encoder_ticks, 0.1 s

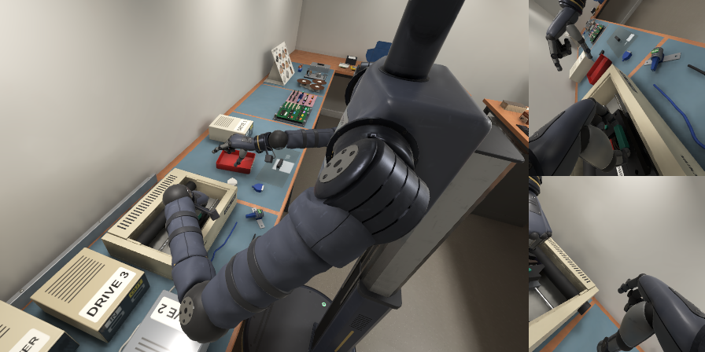R joints -10 42 -19 114 -5 -20 36, 502 -230 180, 56 10 -82, 76 31 57, 60, tips 15 -5 124, 15 98 125, 6 43 74, -10 40 66, -21 39 60. L joints 32 23 -55 87 59 -56 -51, 485 16 92, 18 1 -98, -3 100 0, 24, tips 15 -19 124, 14 -73 125, 6 -44 64, -10 -41 57, -21 -41 52. Torso joints 863. Base. Camera 130 491 764, 21 -74 -63, -93 -35 10
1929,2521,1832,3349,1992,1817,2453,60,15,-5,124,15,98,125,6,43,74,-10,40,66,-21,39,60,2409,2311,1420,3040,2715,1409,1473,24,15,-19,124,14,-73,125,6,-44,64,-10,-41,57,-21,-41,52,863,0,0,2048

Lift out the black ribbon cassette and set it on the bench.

1927,2520,1833,3351,1990,1816,2452,61,15,-5,124,15,99,125,6,44,73,-10,40,66,-21,39,59,2411,2316,1422,3055,2713,1402,1484,9,16,-39,120,18,-50,119,6,-45,63,-10,-41,56,-21,-42,51,864,0,0,2048
